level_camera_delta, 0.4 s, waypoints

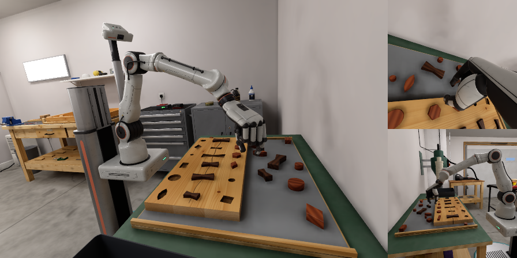R 186 280 701, -1 100 0, 68 1 -73, 21, tips 22 36 177, 22 96 178, 9 61 105, -14 57 94, -30 55 85. Base. Camera 369, -3 25 97, 99 10 0

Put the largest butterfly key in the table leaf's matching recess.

R601512506496487495500t500500500i500499500m500500500r500500500l500500500 B500500500
